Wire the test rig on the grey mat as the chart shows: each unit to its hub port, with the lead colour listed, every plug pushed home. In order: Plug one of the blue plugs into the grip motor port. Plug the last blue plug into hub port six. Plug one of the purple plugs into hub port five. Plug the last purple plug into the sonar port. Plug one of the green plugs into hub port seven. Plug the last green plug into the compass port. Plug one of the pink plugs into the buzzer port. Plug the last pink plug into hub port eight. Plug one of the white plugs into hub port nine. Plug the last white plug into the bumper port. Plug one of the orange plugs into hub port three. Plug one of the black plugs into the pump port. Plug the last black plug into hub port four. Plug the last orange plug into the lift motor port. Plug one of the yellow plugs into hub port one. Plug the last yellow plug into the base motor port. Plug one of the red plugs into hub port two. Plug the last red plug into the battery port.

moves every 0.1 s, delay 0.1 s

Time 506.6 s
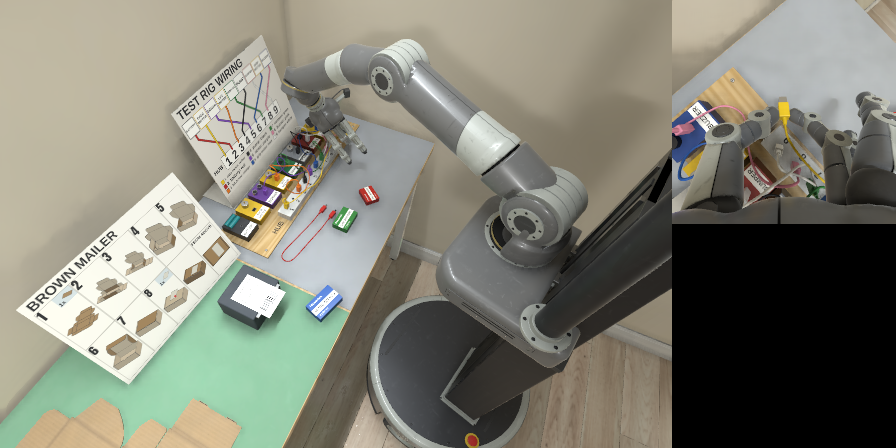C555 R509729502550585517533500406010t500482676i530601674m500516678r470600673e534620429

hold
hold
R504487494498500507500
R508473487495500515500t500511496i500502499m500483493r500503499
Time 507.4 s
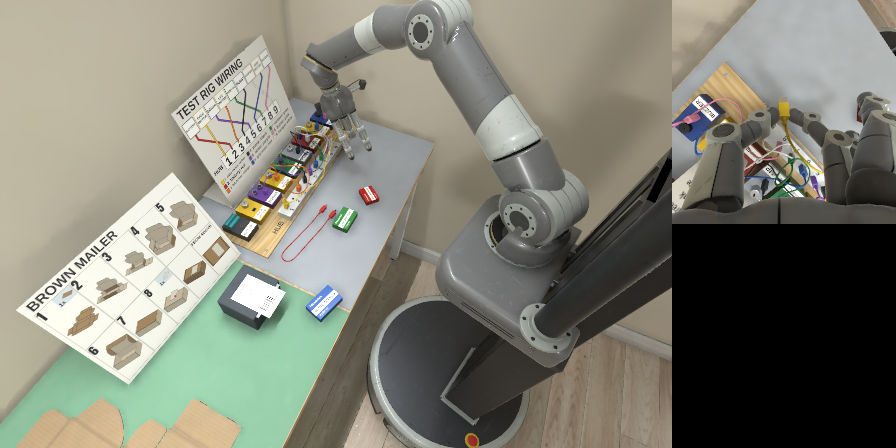C555 R513713493524597509531501405008t500483675i530601673m500515678r470602673e557589429

R488468448496509510500i500496502r500495502
R486470447496510508500i500497502
R486471447496509507500
R485472446497509506500
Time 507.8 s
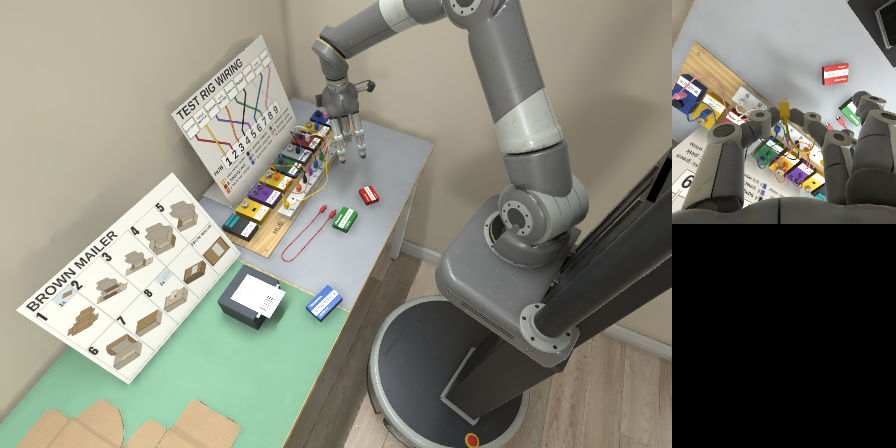C555 R507699470510599502518500402008t500484675i530596676m500515678r470596675e565573417

R483475445498510506500
R480479445497511507500
R478484447497511507500
R474488449498511507500
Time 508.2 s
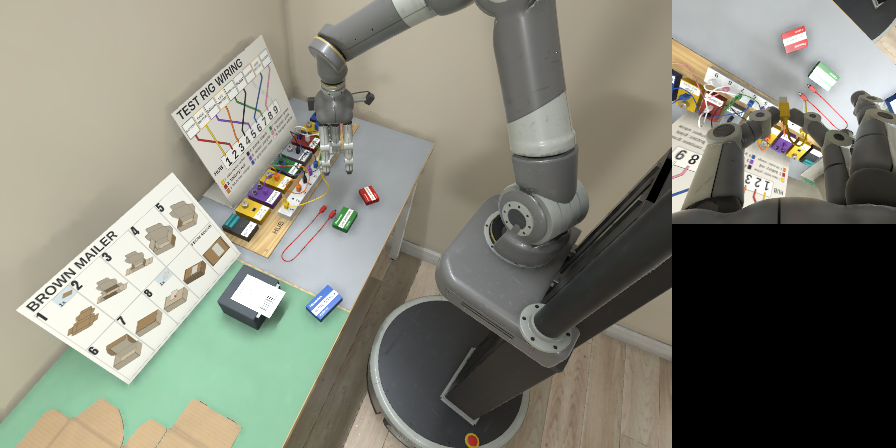C555 R499689446500600499503499400008t500484675i530596676m500515678r470596676e570563404

R470493449498511507500
R469498450499511507500
R468501453499511508500
R466502455499511508500
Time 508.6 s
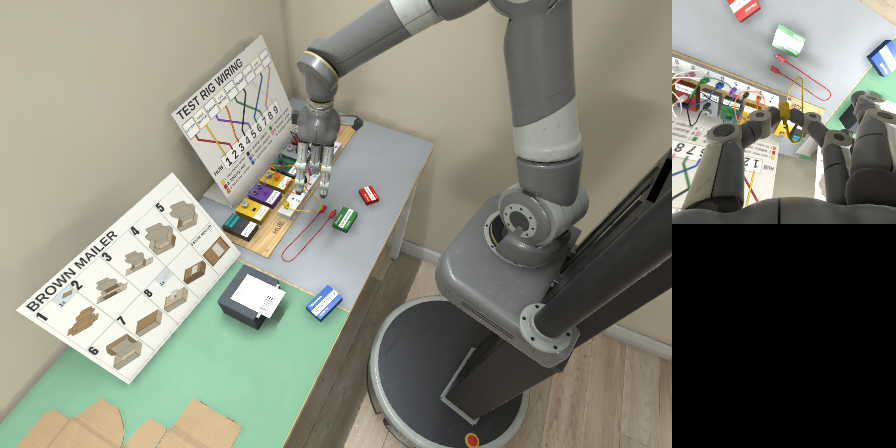C555 R486687423489599499486497401008t500484675i530595676m500515678r470596676e568560395

R463507463500511509500
R459514476501511511500
R459520494501509511500
R462522510501507511500
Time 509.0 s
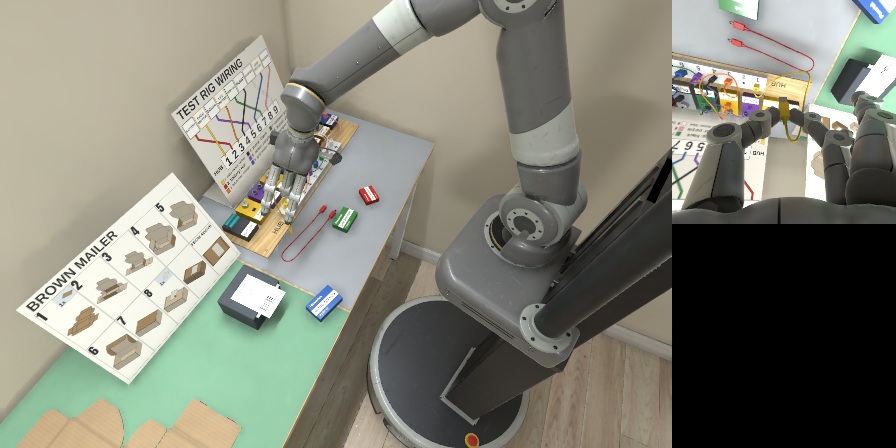C555 R469691409475597502470494405008t500484675i530596676m500515678r470596676e559562392

R465524521501505511500
R468524526502504510500
R469524527502504510500
R470525526503504510500
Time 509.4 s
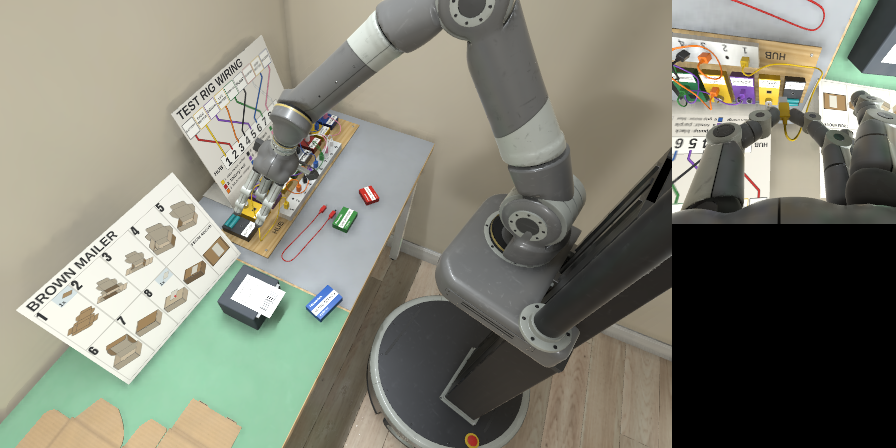C555 R453701418462592506463491407008t500484675i530595676m500515678r470596676e549571399

R475527524503503508500
R481528518502502506500
R488528513
R495527509501501502500
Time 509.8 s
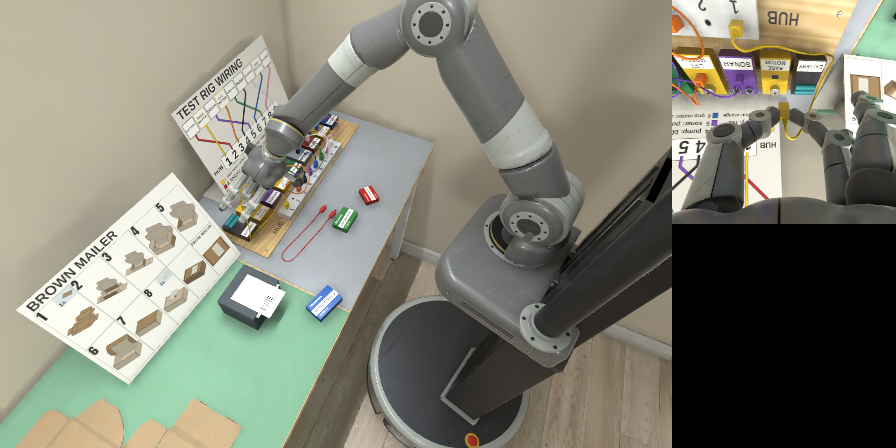C555 R443713426454588510460489409008t500484675i530595676m500515678r470596676e539581403

R498526505
R499524504
R499515503
R500506501
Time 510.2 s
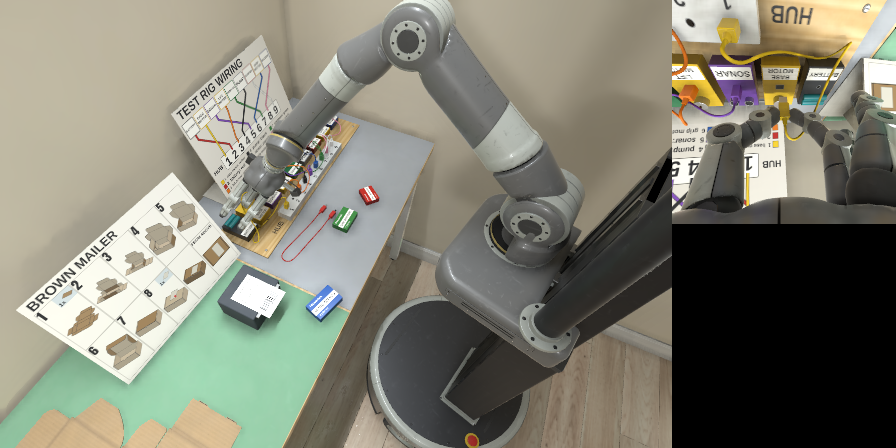C555 R441724428453588510459489409008t500484675i530595676m500515678r470596676e534587405

hold
hold
R501505501501499501500
R501509501
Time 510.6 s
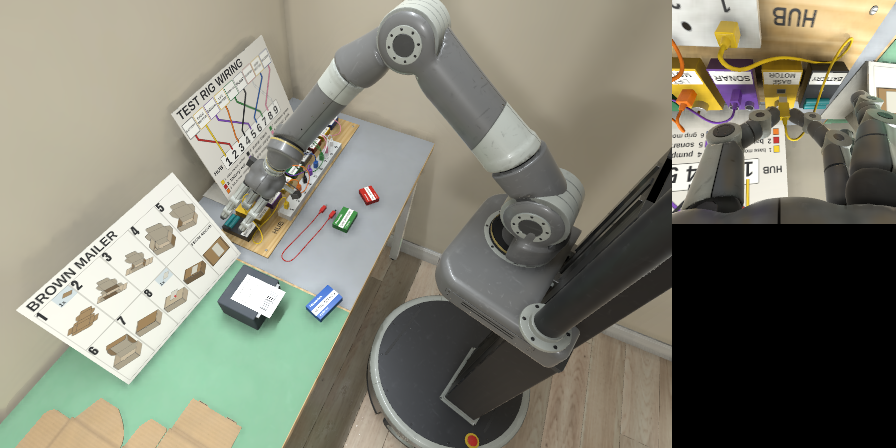C555 R441725428452587511460489409008t500484675i530595676m500515678r470596676e534588405

R501509501
R500507500501500500500
R500506500
R500506500
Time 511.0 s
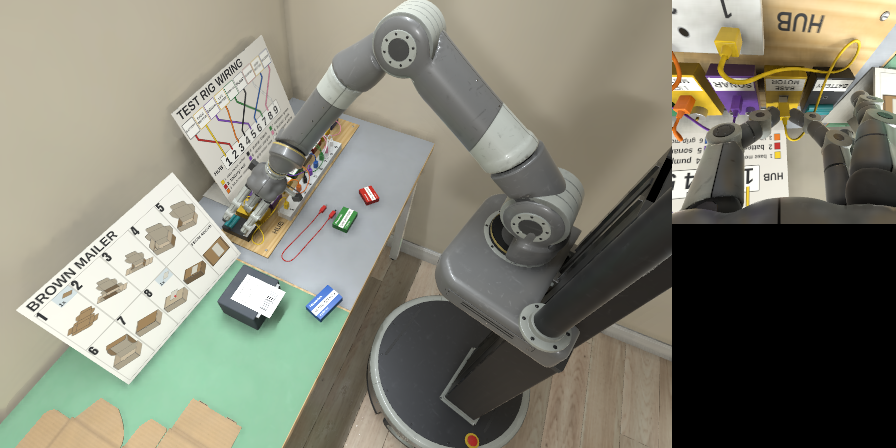C555 R441728428452587512461490409008t500484675i530595676m500515678r470596676e532590404

R501504501
hold
hold
R501505500
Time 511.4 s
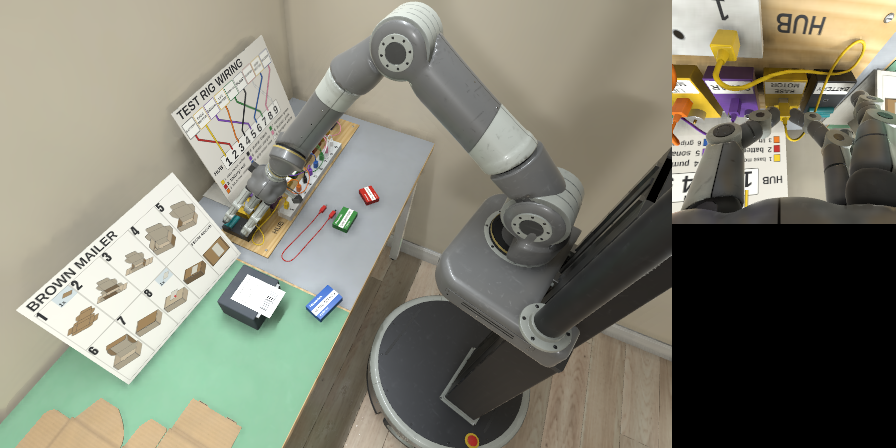C555 R441729429452587512461490409008t500484675i530595676m500515678r470596676e531590404

R501509500
R501510500
R501511500
R501509500
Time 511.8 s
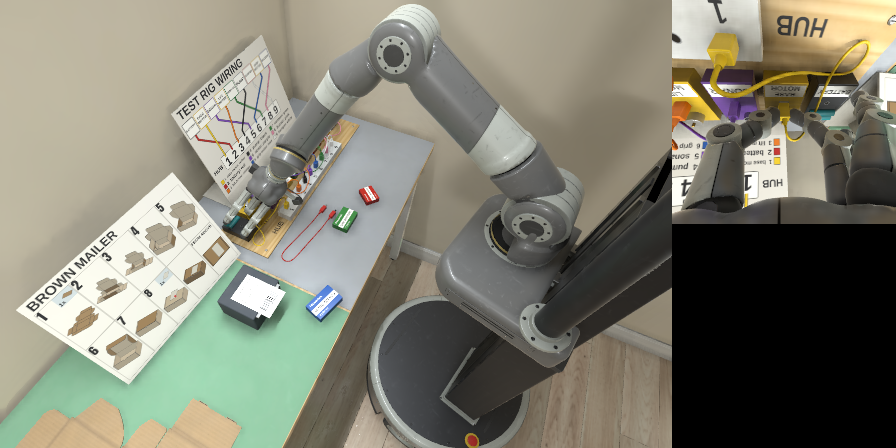C555 R441731429451587512461490409008t500484675i530595676m500515678r470596676e530592404

hold
hold
R502503500
R502500500t500522490m500465481
R502500500t500515493i500507496m500474487r500507497
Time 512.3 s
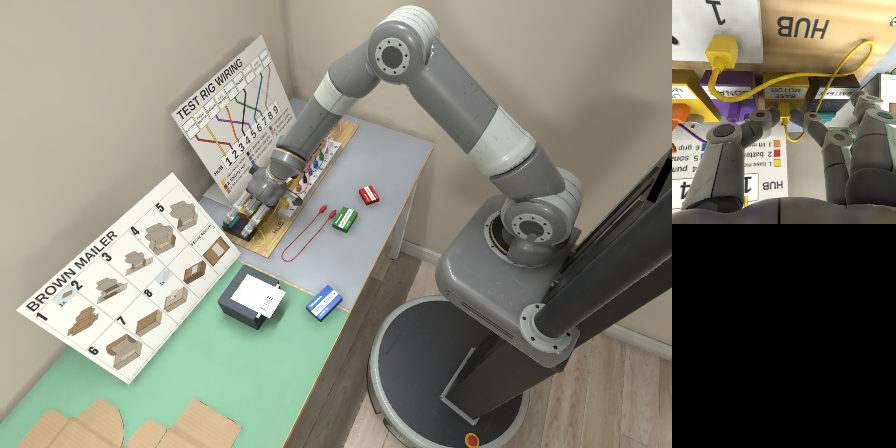C555 R441732429452587512461490409008t500484675i530595676m500515678r470596676e531592405

Rt500503498i500520488m500491496r500516491
R501500500t500494501i500521487m500504500r500524485
R501500500t500493501i500518487m500506500r500516489
Rt500493501i500513490r500513490
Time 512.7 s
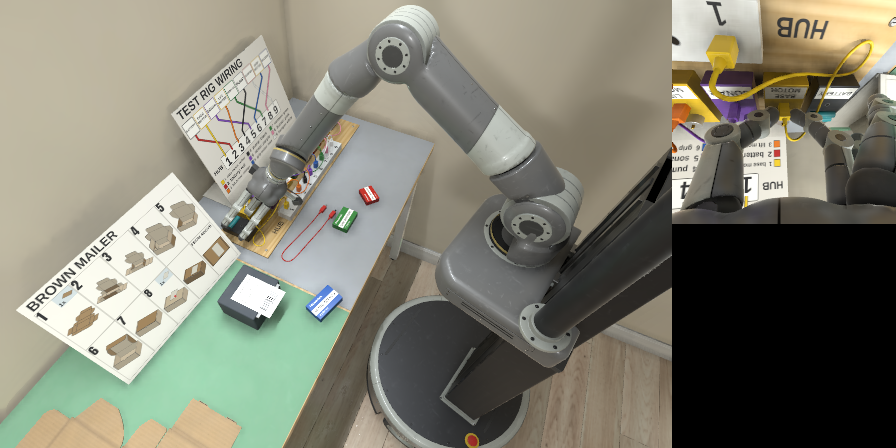C555 R441732429452587512460490409016t500480676i530617664m500519678r470617663e531592405

Rt500496500m500504500r500508494
Rt500497500m500501500
hold
Rm500499500
hold
Rt500501500
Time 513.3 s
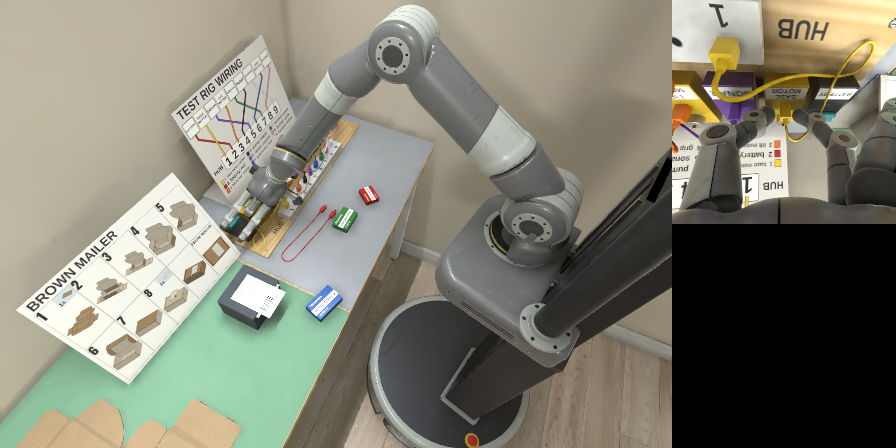C555 R442732429452587512460491409022t500476676i530625657m500521678r470625657e531591404

hold
R501498500
R503489498
R506478497499500499500
R511468496498499493500t500503499i500499501m500495498r500498501
R514461496497497487500t500502500i500499500m500499500r500499500
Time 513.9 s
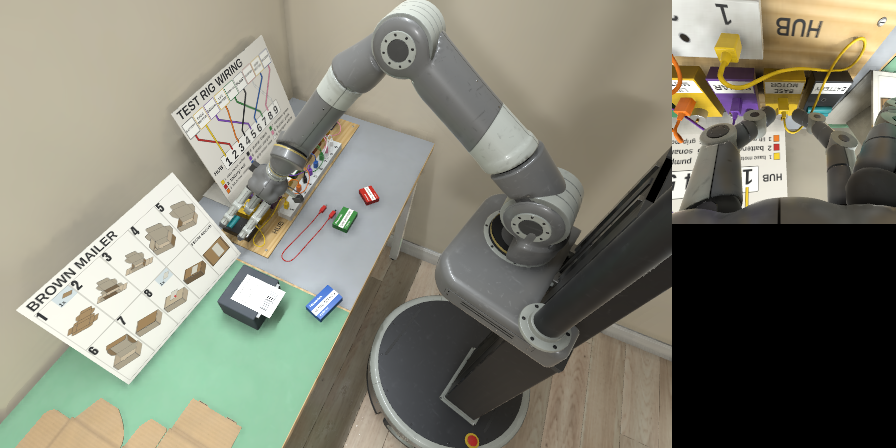C555 R444725428454588511461491409021t500477676i530625657m500521678r470625657e536585404

R519460496496492483500t500503499i500499501m500496499r500499501e523481503
R525462497495486481500t500505499i500497503m500492498r500496504e520486505
R532473498496478482500t500500501i500504496m500501501r500501499
R540485500497471485500i500503497
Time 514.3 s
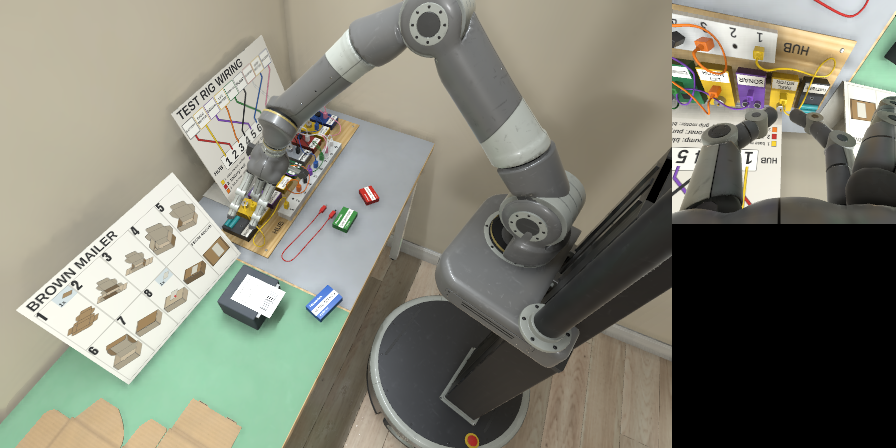C555 R454708426475597501475495403011t500480675i530622660m500514676r470622659e545578406

R543495502498467487500
R543500503500465488500
R540505505500464490500t500499500m500501500
R538510507500464492500
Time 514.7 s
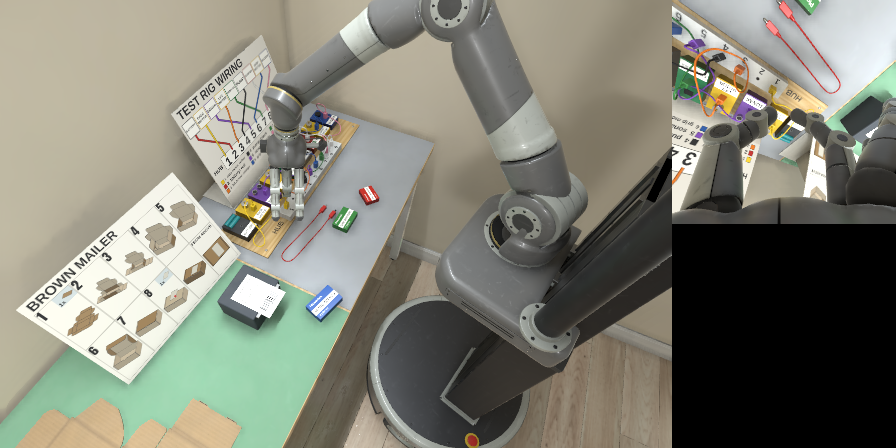C555 R472706427495600494525495403017t500479676i530625657m500519678r470624657e552577412

R536517511499463494500
R533523513498464496500
R526530511498472497500
R516536507499481498500
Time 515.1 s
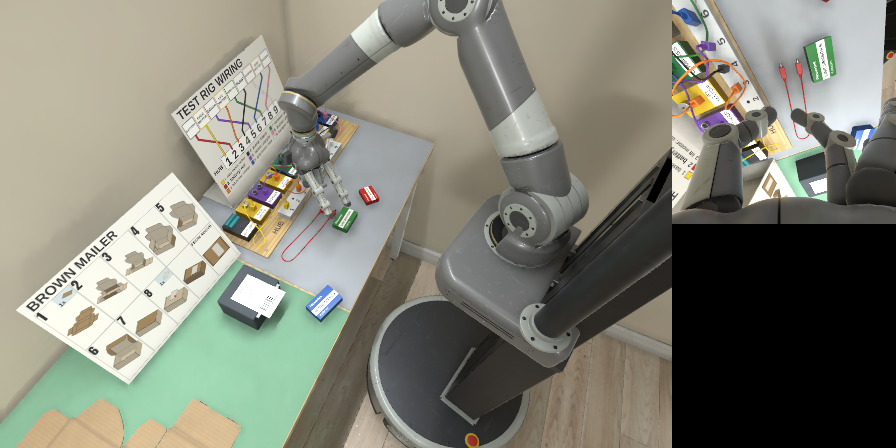C555 R488715432506600493571491430018t500478676i530625657m500520678r470625657e555581420

R508535503499490498500
R503530501
R501518501
R500506500
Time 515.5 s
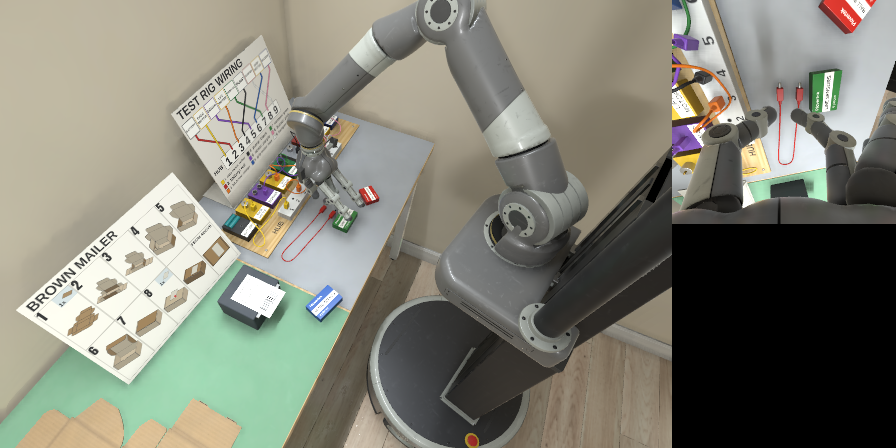C555 R491729433509599492580488441018t500478676i530625657m500520678r470625657e552589425

hold
hold
R500510500
R500519500
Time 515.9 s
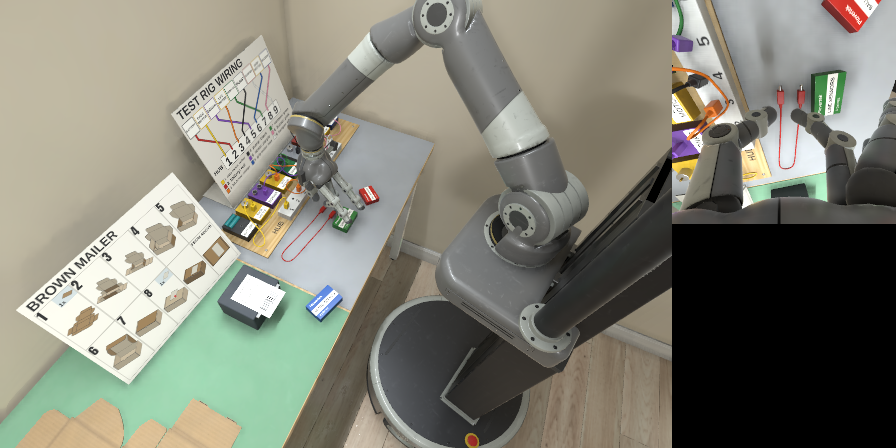C555 R491730433509599493579489440018t500478676i530625657m500520678r470625657e551590425

R500520500
R500516500
R501512499
R500509500
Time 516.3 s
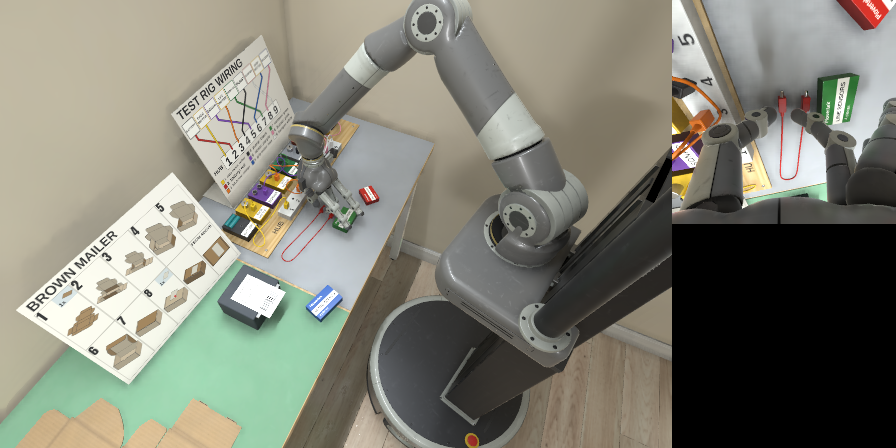C555 R491738433509599493579488440018t500478676i530625657m500520678r470625657e548595427

R500505500
hold
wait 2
R501501500t500498501
R501500500t500504501m500495500
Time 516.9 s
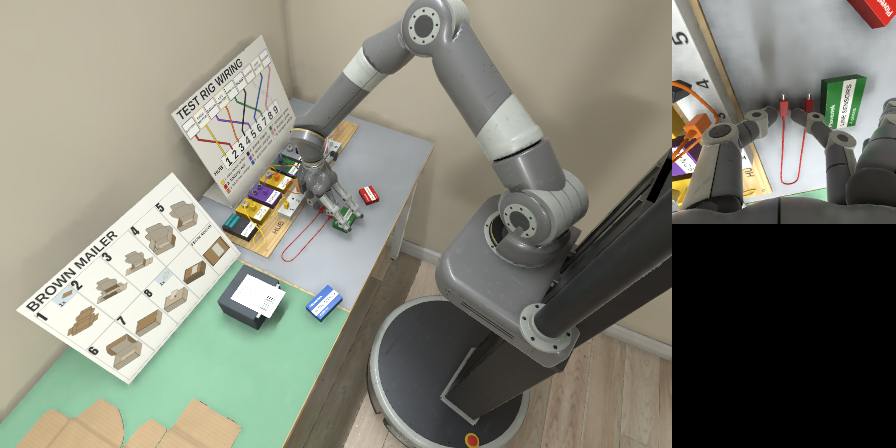C555 R491739433508599493579489440017t500479675i530625657m500520678r470625657e548595427

hold
Rt500505500m500495500
R501500499t500506500m500495500
Rt500506500m500495500
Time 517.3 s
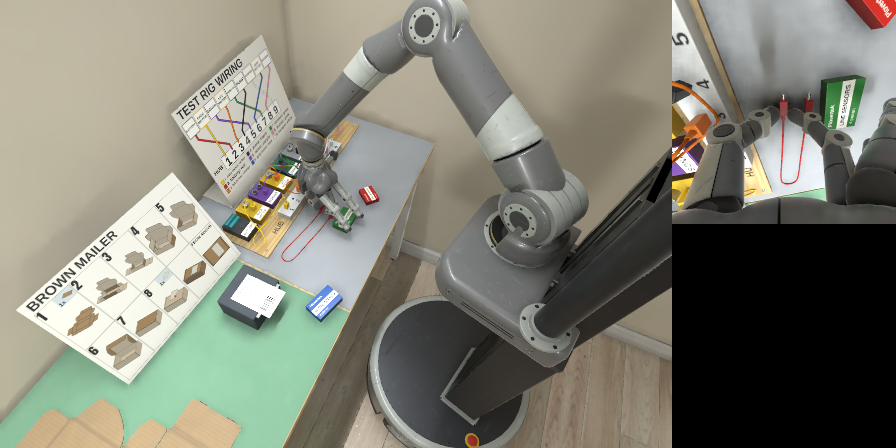C555 R491739433509599493579489440008t500483676i530625657m500515678r470625657e548595427

Rt500502499i500499501m500496498r500499501
R500500500t500504497i500494505m500492496r500497503
Ri500493506r500494505
Rt500506498i500492506m500491497r500492506
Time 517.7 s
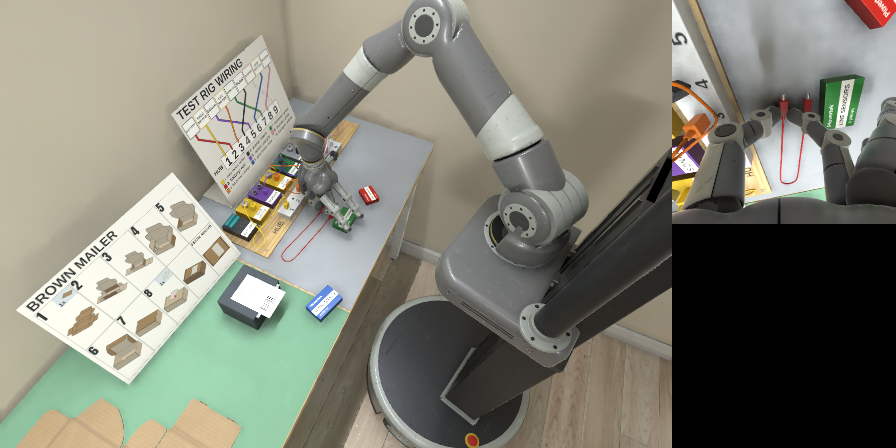C555 R491739433509599493579489440004t500485675i530620661m500512677r470622659e548595427

Ri500492506m500493498r500492506
Ri500492506r500492506
Ri500492505r500493505
Ri500492505r500492505
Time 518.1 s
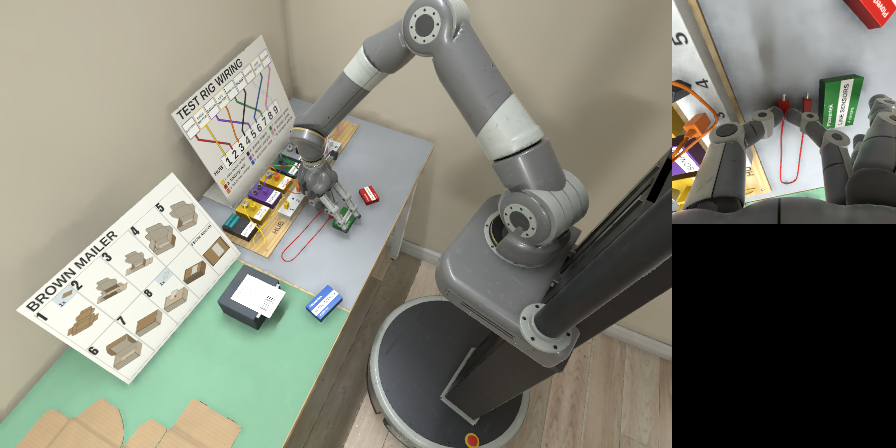C555 R491739433509599493579489440001t500487675i530611668m500511677r470612666e548595427

Ri500492505r500492505
Ri500492504r500493504
R500500500r500494504
hold
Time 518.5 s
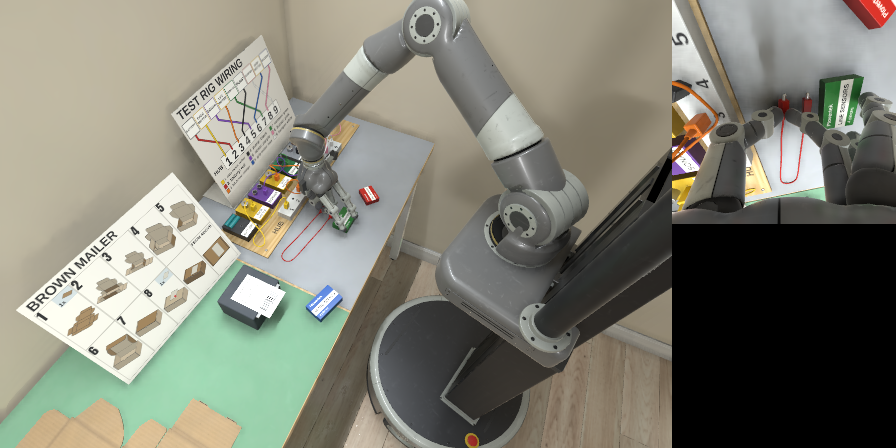C555 R491739433509599493579489440000t500487675i530600673m500511677r470603672e548595427

Rr500497502
hold
R500500500
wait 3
Rt500502499m500497499
Rt500501500m500499500
Rt500499500m500501500
Rt500497500m500502500
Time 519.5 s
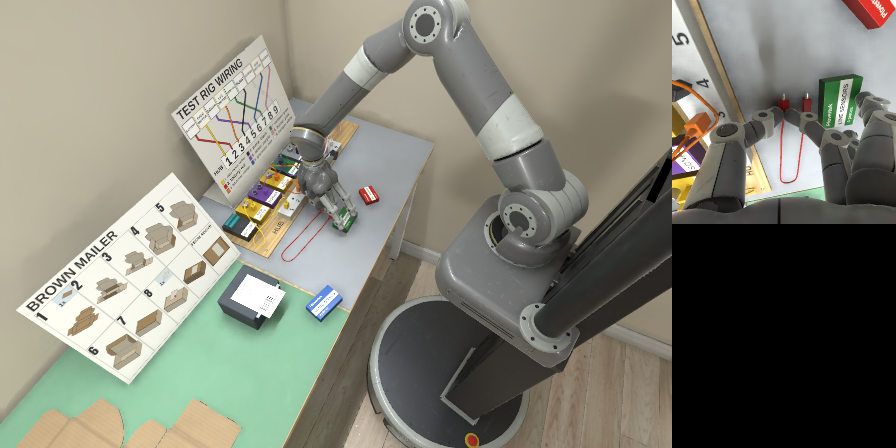C555 R491738433509599493579489440000t500487675i530600673m500510677r470601674e548595427

Rt500496500m500504500
Rt500495500i500502499m500505500r500502499
Rt500494501i500512493m500508501r500512493
Ri500515491r500516490
